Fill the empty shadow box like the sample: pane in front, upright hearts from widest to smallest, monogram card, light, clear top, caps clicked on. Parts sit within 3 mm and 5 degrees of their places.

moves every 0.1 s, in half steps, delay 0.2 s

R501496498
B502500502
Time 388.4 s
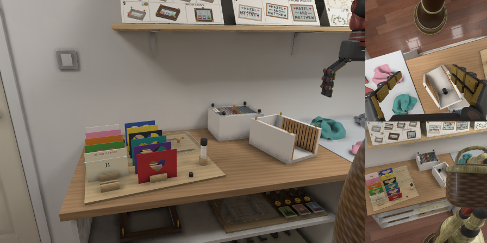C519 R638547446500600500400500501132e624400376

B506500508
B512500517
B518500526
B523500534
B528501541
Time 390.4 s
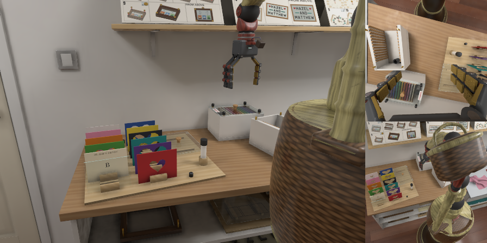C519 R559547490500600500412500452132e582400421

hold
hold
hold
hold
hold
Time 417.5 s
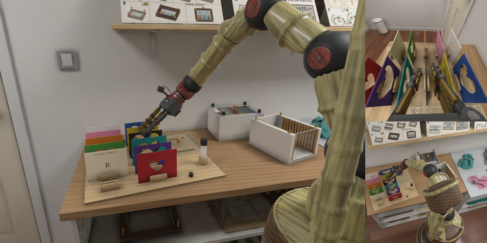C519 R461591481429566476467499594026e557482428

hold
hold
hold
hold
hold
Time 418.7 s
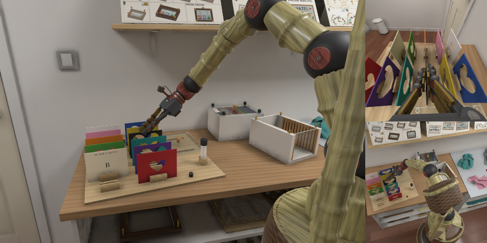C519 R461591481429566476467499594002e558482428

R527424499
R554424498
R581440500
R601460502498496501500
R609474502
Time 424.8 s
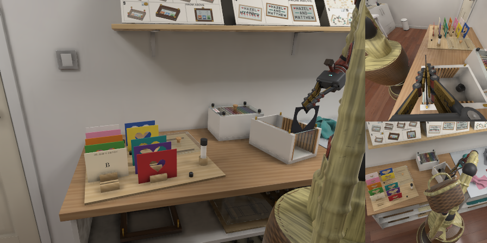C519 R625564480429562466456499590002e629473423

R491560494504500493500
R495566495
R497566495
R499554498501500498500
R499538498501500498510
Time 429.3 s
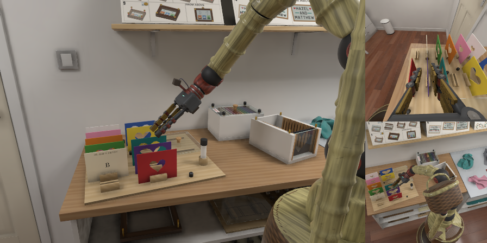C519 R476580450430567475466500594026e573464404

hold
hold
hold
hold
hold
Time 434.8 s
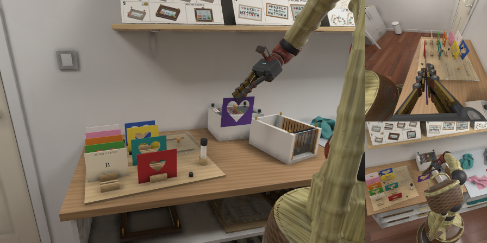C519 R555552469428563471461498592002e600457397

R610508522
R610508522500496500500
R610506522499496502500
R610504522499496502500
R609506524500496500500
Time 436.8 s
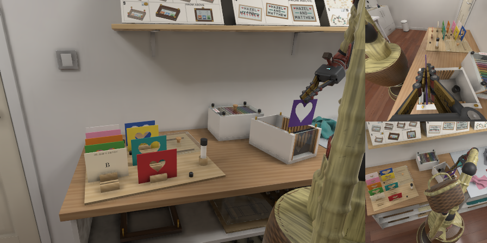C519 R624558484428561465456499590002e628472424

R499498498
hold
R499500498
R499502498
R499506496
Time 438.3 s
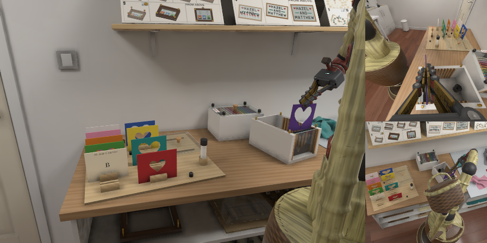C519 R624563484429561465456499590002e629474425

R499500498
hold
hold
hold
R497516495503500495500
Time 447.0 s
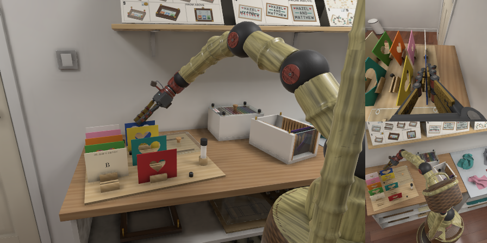C519 R450591512429566476467499594002e550502447

R502494499
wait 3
R502472499
R505444497
R513412497
R528400495
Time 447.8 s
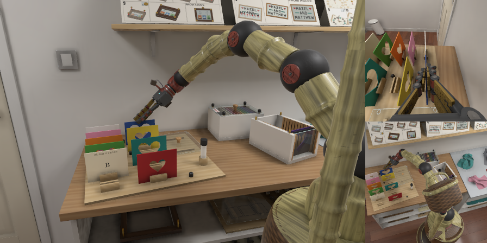C519 R450588512429566476467499594002e550501446

R553406493
R577424489500498500500
R595448485498496501500
R605462486
R607472485498496501500
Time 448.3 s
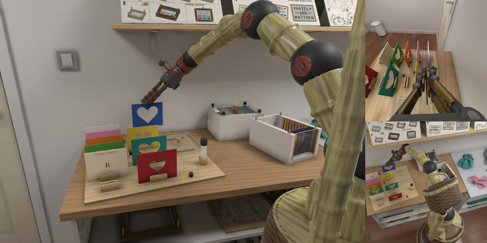C519 R462567510428566476467498594002e558488439

R607470485
R608474483498496499500
R610474483
R611478486500496500500
R611480486500496500500
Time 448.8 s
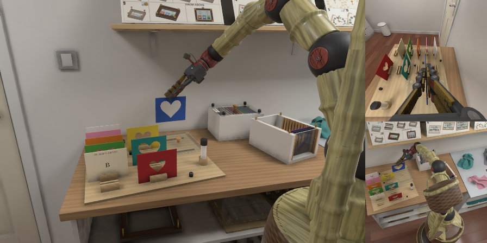C519 R489560506428565474465499594002e573477433

R610484483498496499500
R610486483498496499500
R610488483498496499500
R612490484498496501500
R610494483499496502500
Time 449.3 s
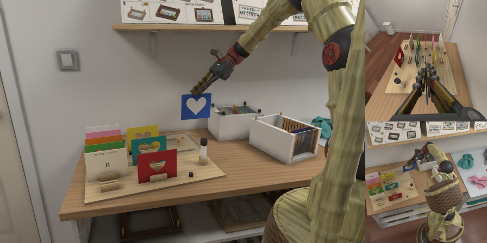C519 R518556502428564473463498593002e586470426

R610498483500494500500
R610500483
R610500483498496499500
R610500483498496501500
R610500483
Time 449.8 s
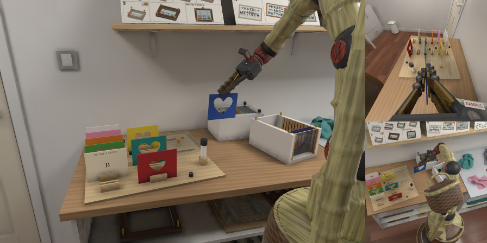C519 R546555498428563471461498592002e596467423

R610500483
R608500481500496500500
R608500483
R608500483498496499500
R610500483498496499500
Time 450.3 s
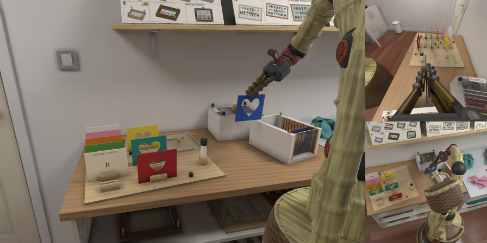C519 R575556494428562469459498591002e607467422

R610500483499496502500
R608500483499496502500
R608500483
R603502484498496499500
R595500484
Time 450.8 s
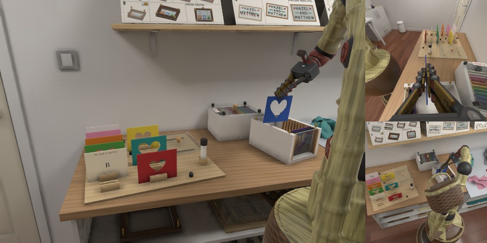C519 R603556490428561467458498591002e618470423

R570506487
R544508491500498500500
R520506495
hold
hold
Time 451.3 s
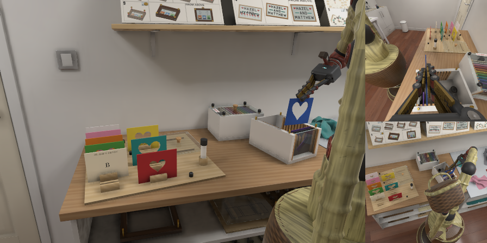C519 R622558487428560466456498590002e627473425

hold
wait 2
R497498497
hold
hold
R499496496
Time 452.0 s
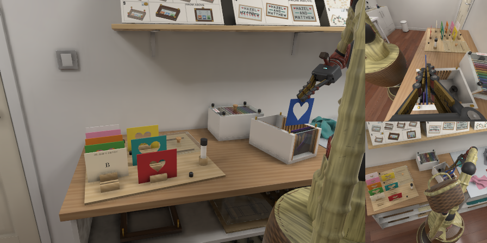C519 R622558487428560466456499590002e628474426

hold
hold
R499498498
R499502498
R499506498
R499508496
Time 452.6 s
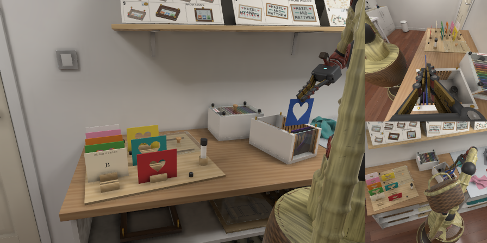C519 R622558487428560466456499590002e628473425

R499508496
R501506498
R502504499
R502504499
R501506498501500498500
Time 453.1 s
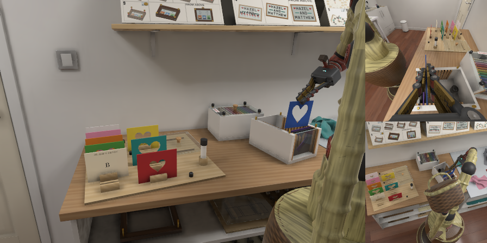C519 R622560487428560466456499590002e628474426

R499506498
R499508498
R499508496502500499500
hold
R499498498
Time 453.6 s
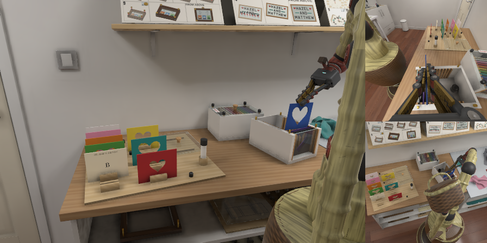C519 R622563487428561465456499590002e628475427

R499496498501500498500
hold
hold
R497516495502500494500
R491536494504500491500
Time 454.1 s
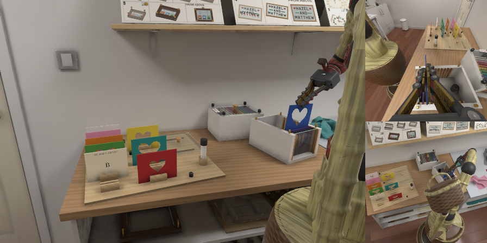C519 R622564487429561466456499590002e628475427

R491554494504500491500
R493560494504500493500
R495566495
R497566497
R499554498
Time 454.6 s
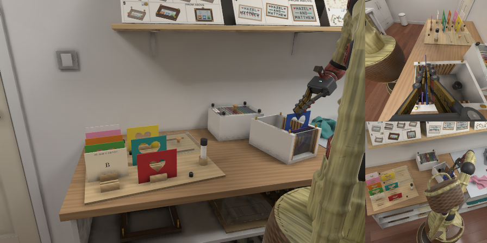C519 R620574486432566467456499590002e627476428

R501538498501500498510
R501516496502500499507
R499504496
hold
hold
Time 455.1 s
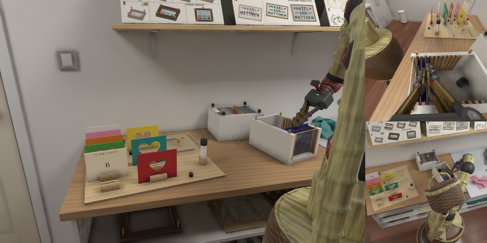C519 R620587486433566467455499589002e629480432

hold
hold
hold
R499470498
R491446496500500500513
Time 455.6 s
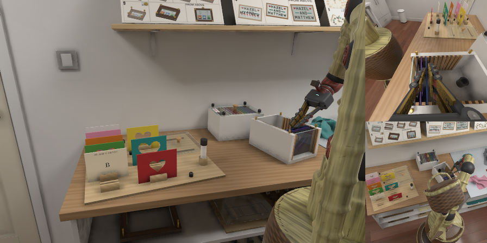C519 R620587486433567468456498590012e629480432

R457444491
R419462485500502500500
R395480483
R389492483500502500500
R387498483499502502500
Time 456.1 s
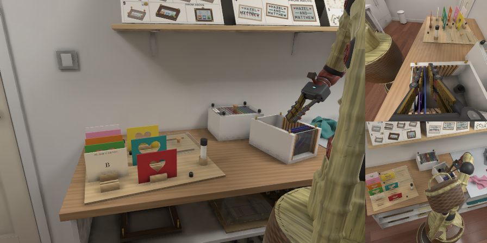C519 R612578485433567468456498590016e623474426

R389498481499504502500
R389498481
R387498481500504500500
R387498483
R387498483499504502500
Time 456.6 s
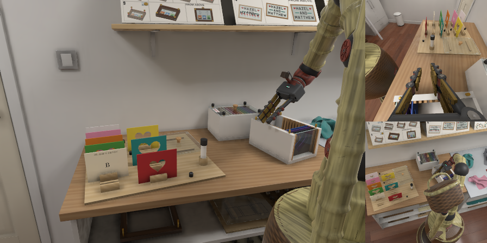C519 R583578481432567469458499591026e611469420

R387498481
R387498481501504502500
R387498481
R387498483502504501500
R389498483500504500500
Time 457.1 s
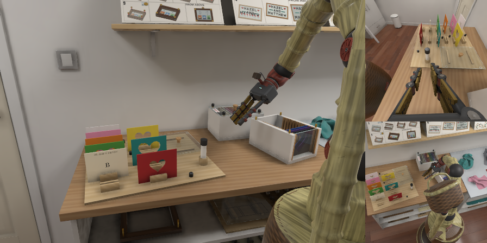C519 R553578477431566470460499591026e599466416

R389498483499504502500
R389500483
R387500483501504502500
R387498481
R389498481499504502500
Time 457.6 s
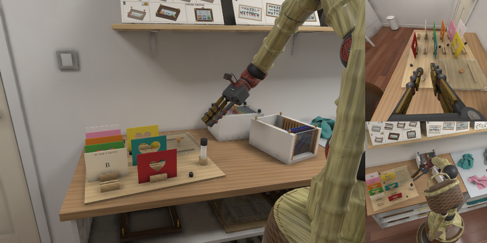C519 R524578473431567472461499592026e589466413

R389498483499504502500
R388498485501504502500
R389498483501504502500
R391500484499504502500
R396498485499504502500
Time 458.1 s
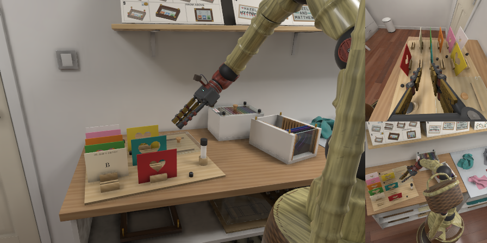C519 R494579469430567473464499593026e577467413

R406498488501504502500
R428500490501504502500
R454504494
R480504497
hold
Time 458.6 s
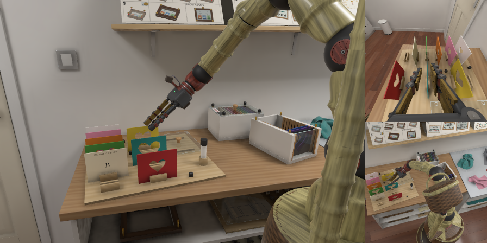C519 R469579465430567475466499594026e566470414

hold
R502496501
hold
hold
R504496501
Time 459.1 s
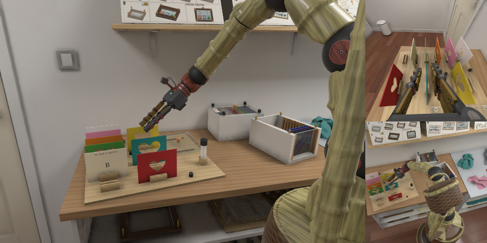C519 R466580465429566475467499594026e565471414

hold
hold
hold
R504510499
R504526499
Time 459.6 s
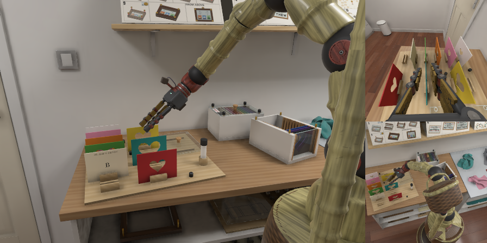C519 R466580465429566475467499594026e565471414

R504538499
R502540499
R504534499
R504524499
hold
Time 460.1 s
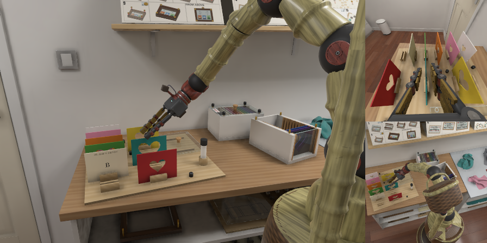C519 R466589465429566475466499594026e563474417

R502500499
hold
R502498499500500500474
R502496499
R502496499
hold
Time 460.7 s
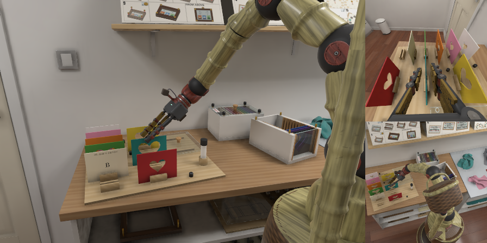C519 R466591465429566475467499594026e562476419

hold
hold
hold
hold
hold
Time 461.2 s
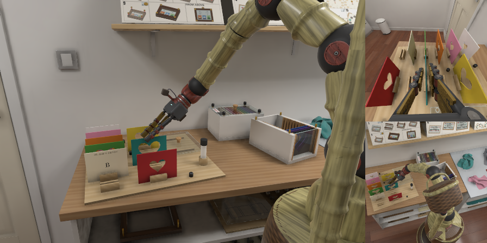C519 R466591465429566475467499594011e562476419

hold
hold
hold
hold
hold
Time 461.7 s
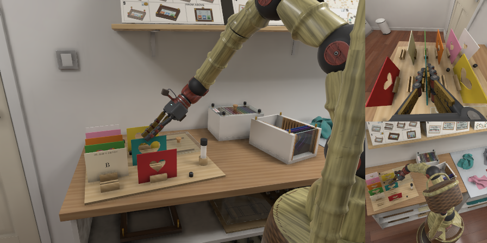C519 R466591465429566475467499594002e562476419

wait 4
R504470499
R508444500
R526422503
R550422505
R579438512499498502500
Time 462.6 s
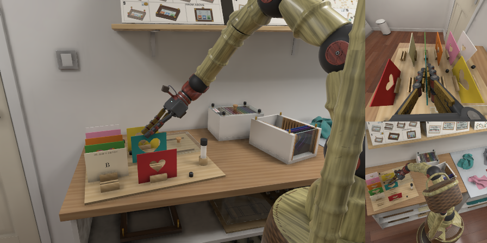C519 R466586465429566476467499594002e564473416

R599460518
R609474518498496501500
R609474518
R609474518498496499500
R607472518500496500500
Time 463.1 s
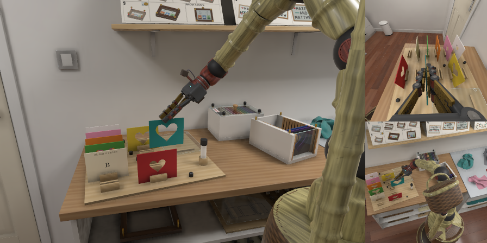C519 R486573468428565475466498594002e576466410

R609474516500496500500
R609474516498496499500
R609474516498496499500
R607474518498496501500
R609474518
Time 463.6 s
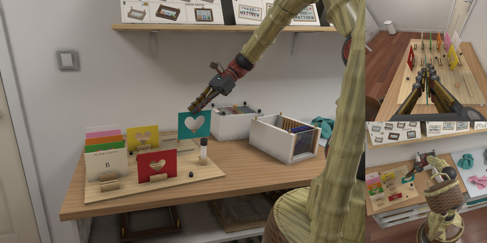C519 R514566473428564473464498593002e587463408

R609474518500496500500
R609472516500496500500
R608474516500496500500
R607476518498496501500
R607478518498496501500
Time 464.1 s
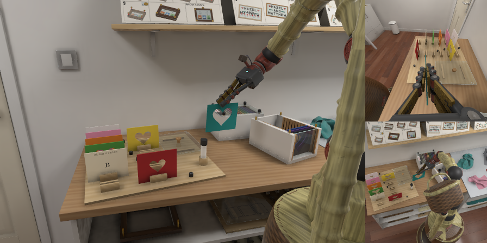C519 R542560478428563472462498592002e596462408

R609480518
R609482516500496500500
R608488514
R608492516500496500500
R609498516498496501500
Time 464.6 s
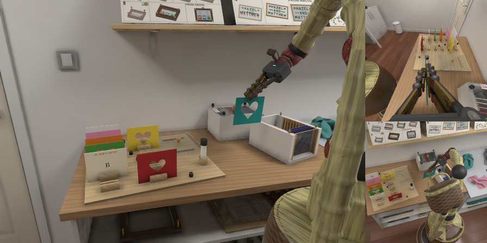C519 R570555482428562470460498592002e605463412

R609500516498496501500
R608506516499496502500
R608506516500496500500
R604508515
R595506515500498500500
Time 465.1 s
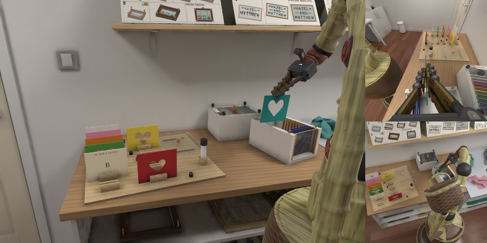C519 R598554487428561467458498591002e617468420

R570510508
R545512503500498500500
R519508499
hold
hold
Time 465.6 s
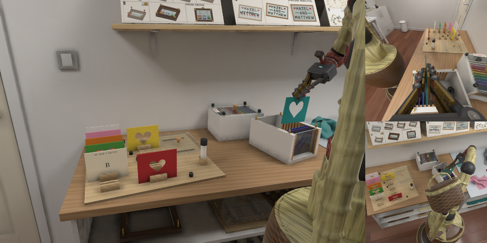C519 R619557490428560466456498590002e627474427

hold
hold
hold
R497498497
hold
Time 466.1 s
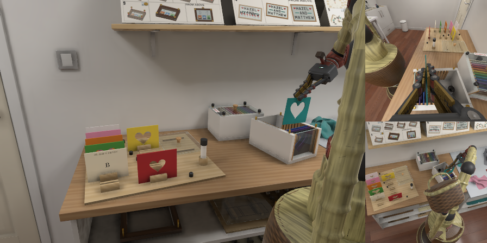C519 R620557490428561466456499590002e627475427

hold
hold
hold
R499502496
R497506495
R497506497
